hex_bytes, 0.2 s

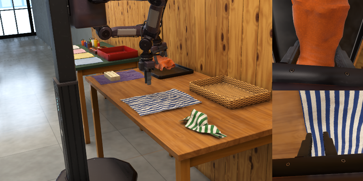R 33 496 1701, 0 100 1, 34 1 -94, 23. L 147 504 2234, 19 98 8, 90 -21 38, 66. Base. Camera 588, -2 30 95, 100 6 0

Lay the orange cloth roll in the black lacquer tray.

7F97FD7FD800800800CB18047FB7FB8008008006B08547F27F9
